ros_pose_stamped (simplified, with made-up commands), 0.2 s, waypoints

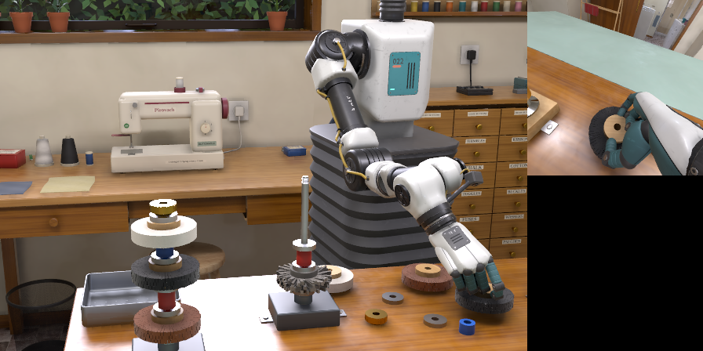R 668 -157 39, 3 40 -91, 100 -8 0, 26, tips 17 19 107, 16 75 108, 6 45 63, -10 43 56, -22 41 51. Base. Camera 1610 -899 551, -92 31 -25, 32 95 0
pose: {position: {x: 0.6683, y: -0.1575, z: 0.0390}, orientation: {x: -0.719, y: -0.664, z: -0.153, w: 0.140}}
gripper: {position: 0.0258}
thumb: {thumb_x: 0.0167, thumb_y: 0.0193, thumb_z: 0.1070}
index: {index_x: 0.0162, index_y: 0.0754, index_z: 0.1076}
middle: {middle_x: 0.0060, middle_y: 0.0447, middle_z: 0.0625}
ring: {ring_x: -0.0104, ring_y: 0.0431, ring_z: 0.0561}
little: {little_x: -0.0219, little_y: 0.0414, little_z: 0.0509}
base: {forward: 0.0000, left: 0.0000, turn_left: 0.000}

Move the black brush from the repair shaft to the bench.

pose: {position: {x: 0.6683, y: -0.1582, z: 0.0261}, orientation: {x: -0.719, y: -0.663, z: -0.153, w: 0.139}}
gripper: {position: 0.0108}
thumb: {thumb_x: 0.0176, thumb_y: 0.0340, thumb_z: 0.1026}
index: {index_x: 0.0185, index_y: 0.0603, index_z: 0.1023}
middle: {middle_x: 0.0060, middle_y: 0.0448, middle_z: 0.0625}
ring: {ring_x: -0.0107, ring_y: 0.0427, ring_z: 0.0557}
little: {little_x: -0.0212, little_y: 0.0405, little_z: 0.0515}
base: {forward: 0.0001, left: -0.0001, turn_left: 0.000}
